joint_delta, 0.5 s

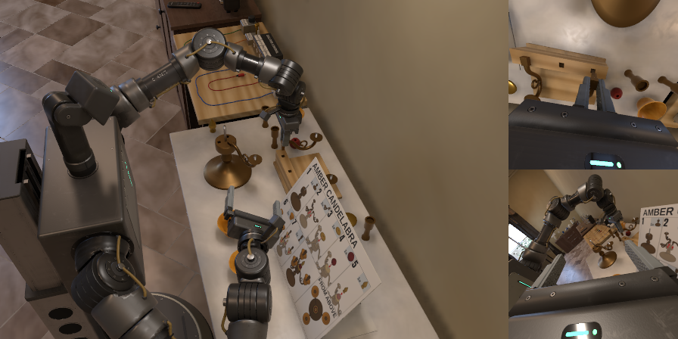R joints 46 47 -18 139 -49 4 -60, 426 -106 336, 25 97 -7, 87 -26 -42, 110. L joints 112 20 -127 68 -72 31 135, 628 281 137, -5 0 -100, 2 100 0, 14. Torso joints 646. Base. Camera 251 -832 1215, 16 67 -72, 97 -24 -1

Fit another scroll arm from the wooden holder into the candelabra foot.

R499500500500500500500500 L578508448584532526254486 B500500500
